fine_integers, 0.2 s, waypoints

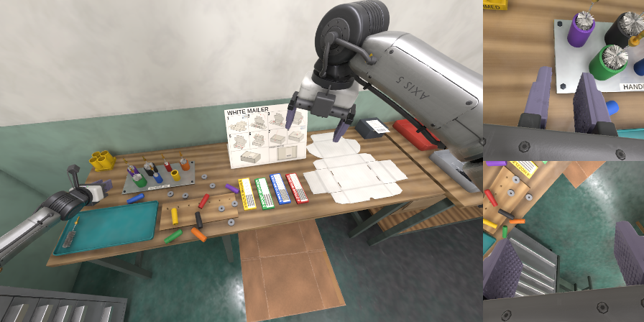R 582 19 491, 0 0 -100, 0 -100 0, 94. L 349 715 123, 74 36 -57, 44 -90 0, 26. Camera 230 33 740, 59 27 -76, 42 -91 0
58166,1937,49078,-31397,-4,2,9400,34876,71492,12282,-25460,-5884,-13312,2564

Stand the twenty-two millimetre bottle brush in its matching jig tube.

58201,1886,49119,-31407,7,-4,9400,30860,73577,10773,-27102,-7000,-9080,2934
